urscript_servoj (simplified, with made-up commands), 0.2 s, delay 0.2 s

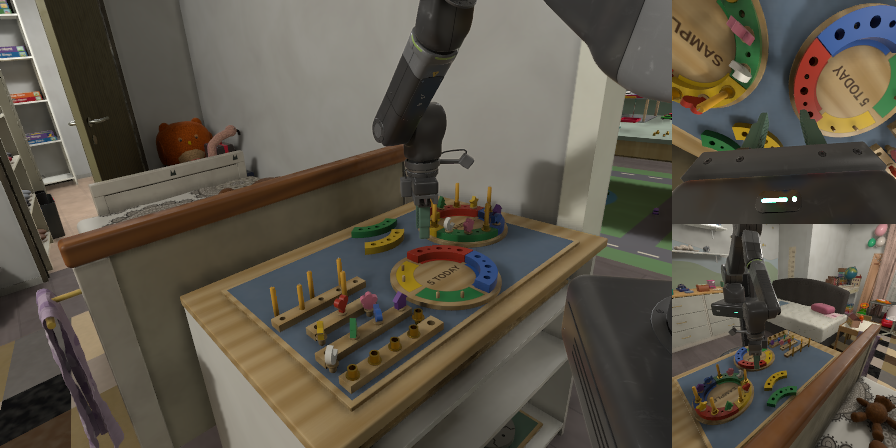R joints -41 67 70 0 43 -64, 546 333 71, 0 0 -100, -97 -26 0, 45. Torso joints 421. Base. Camera -276 232 439, 87 32 -39, 31 -95 -9
servoj([-0.7110, 1.1709, 1.2256, 0.0009, 0.7444, -1.1206])
rq_move(152)
set_torso([0.421])
set_base([0.000, 0.000, 0.0000])

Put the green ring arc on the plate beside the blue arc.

servoj([-0.7486, 1.3006, 0.8848, -0.0010, 0.9522, -1.2967])
set_base([0.000, 0.000, -0.0001])
